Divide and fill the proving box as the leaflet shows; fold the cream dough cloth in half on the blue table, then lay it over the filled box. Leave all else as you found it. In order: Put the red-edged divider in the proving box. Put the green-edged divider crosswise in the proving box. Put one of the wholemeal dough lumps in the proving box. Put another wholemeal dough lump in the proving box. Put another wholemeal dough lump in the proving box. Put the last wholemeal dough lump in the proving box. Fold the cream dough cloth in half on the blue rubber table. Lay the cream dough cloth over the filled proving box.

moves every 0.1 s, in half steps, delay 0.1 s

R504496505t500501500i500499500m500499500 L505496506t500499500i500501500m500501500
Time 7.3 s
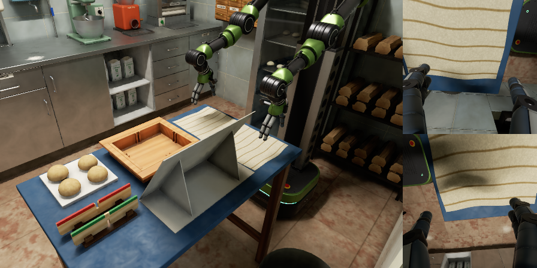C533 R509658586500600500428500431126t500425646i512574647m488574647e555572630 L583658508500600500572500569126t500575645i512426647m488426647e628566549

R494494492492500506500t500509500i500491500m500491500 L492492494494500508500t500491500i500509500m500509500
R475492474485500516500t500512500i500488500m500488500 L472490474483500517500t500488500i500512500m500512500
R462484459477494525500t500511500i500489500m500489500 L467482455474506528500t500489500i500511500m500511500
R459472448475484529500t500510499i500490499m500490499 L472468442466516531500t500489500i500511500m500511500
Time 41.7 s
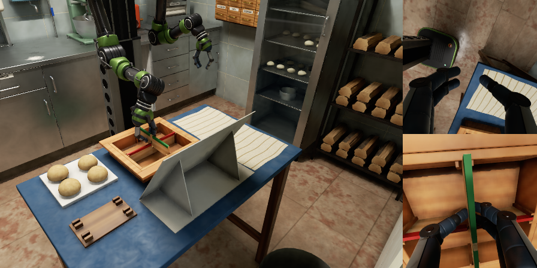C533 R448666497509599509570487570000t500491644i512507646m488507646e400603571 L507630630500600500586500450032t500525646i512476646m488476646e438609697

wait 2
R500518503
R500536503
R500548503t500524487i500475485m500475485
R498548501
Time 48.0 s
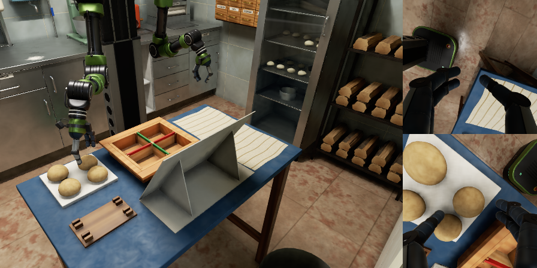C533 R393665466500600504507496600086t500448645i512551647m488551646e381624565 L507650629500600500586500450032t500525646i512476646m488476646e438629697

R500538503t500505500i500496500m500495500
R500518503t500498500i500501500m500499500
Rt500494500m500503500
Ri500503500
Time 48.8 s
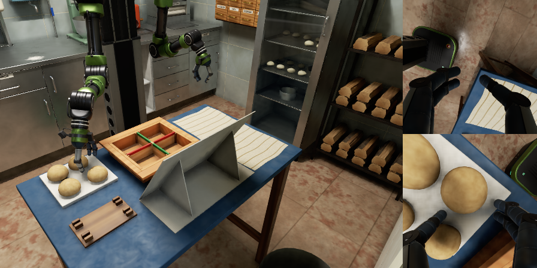C533 R393673466500600504508496600080t500451645i512548647m488548647e381625567 L507650629500600500586500450032t500525646i512476646m488476646e438629697

R515420484t500491500
R532422467
R553444445
R565472432
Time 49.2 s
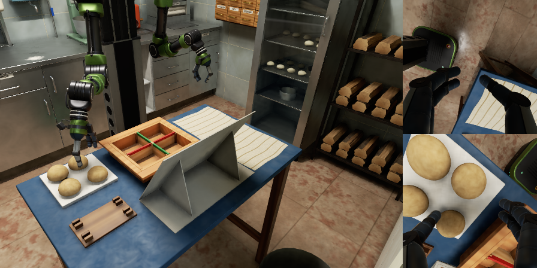C533 R396661463500600503508497600099t500441646i512557647m488557647e382623563 L507650630500600500586500450032t500525646i512476646m488476646e438629697

R567496430
R556508439
R536510462
R517504483
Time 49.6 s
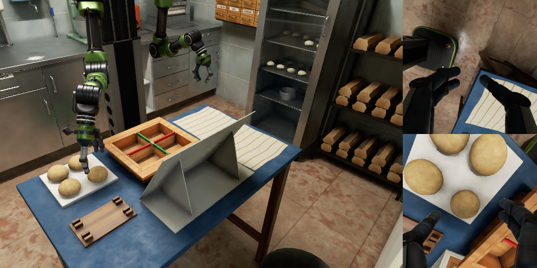C533 R406660451500600504508496600099t500441646i512557647m488557647e387616551 L507650629500600500586500450032t500525646i512476646m488476646e438629697

hold
hold
hold
hold
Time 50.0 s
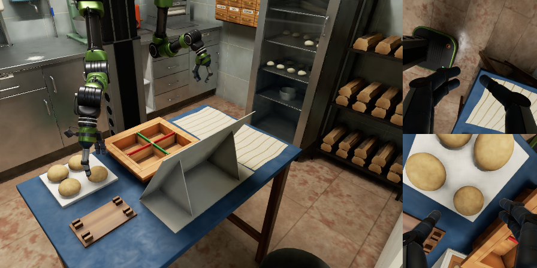C533 R408661450500600504508496600099t500441646i512557647m488557647e388614549 L507650630500600500586500450032t500525646i512476646m488476646e437629697

R501524502t500508500i500491500m500492500
R498548501t500512500i500488500m500489500
R498564501t500512500i500488500m500489500
R498562501499500498500t500512500i500488500m500489500
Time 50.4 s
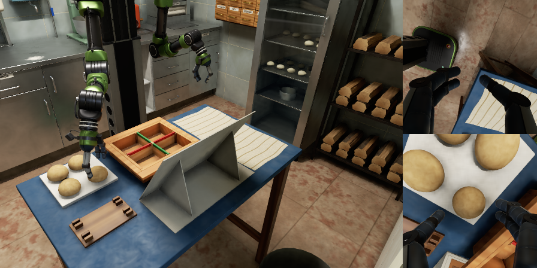C533 R408666450500600504508496600082t500450646i512549647m488550647e388614549 L507650629500600500586500450032t500525646i512476646m488476646e438629697

R500544503t500512500i500488500m500489500
Rt500512500i500488500m500488500
Rt500512500i500488500m500488500
Rt500501500i500499500m500499500
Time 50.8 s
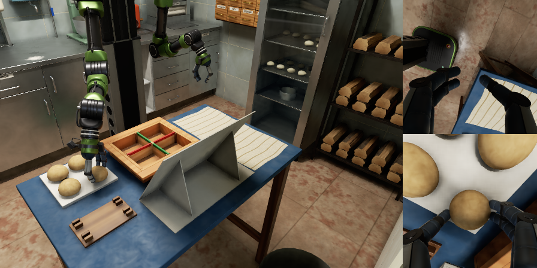C533 R408672450501600503508497600061t500460646i512539647m488539647e388615549 L507650629500600500586500450032t500525646i512476646m488476646e438629697

Rt500504499i500497499m500498499
Rt500509498i500494499m500495499
Rt500511498i500492499m500493499
hold
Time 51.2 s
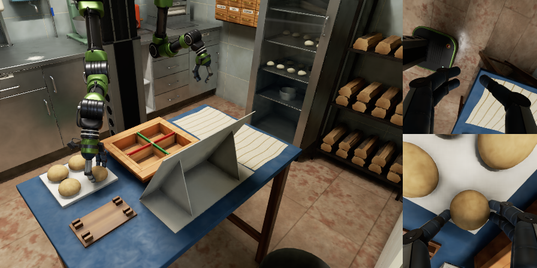C533 R408673450501600503508497600059t500462645i512538646m488538647e388615549 L507650629500600500586500450032t500525646i512476646m488476646e438629697

R500484503t500510499i500491499m500492499
R500456503
R508426506
R520404514
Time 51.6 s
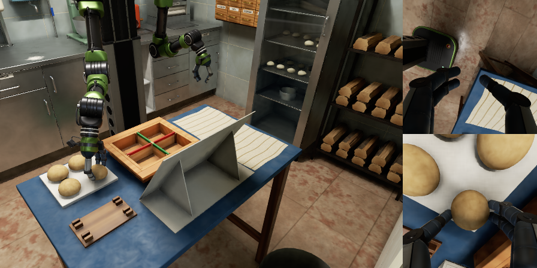C533 R408669450501600503508497600056t500463645i512537646m488537646e388615550 L507650629500600500586500450032t500525646i512476646m488476646e438629697

R546410532
R578434552t500510499i500490499m500492499
R606464570
R623484580
